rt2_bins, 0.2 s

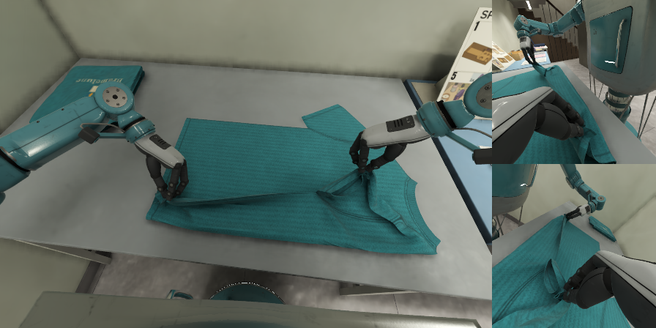R 432 -249 104, -10 1 -99, 26 96 -2, 0, tips 14 35 125, 22 48 125, 4 49 125. L 359 193 63, -57 3 -82, 6 100 0, 0, tips 12 -38 125, 22 -50 126, 4 -53 127. Base. Head 3 56. Camera 162 4 493, 56 3 -83, 5 -100 0

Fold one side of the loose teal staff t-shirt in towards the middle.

0 130 127 125 128 130 130 255 128 128 128 128 128 128 128 128 128 130 128 126 128 130 128 255 128 128 128 128 128 128 128 128 128 128 128 128 128 128
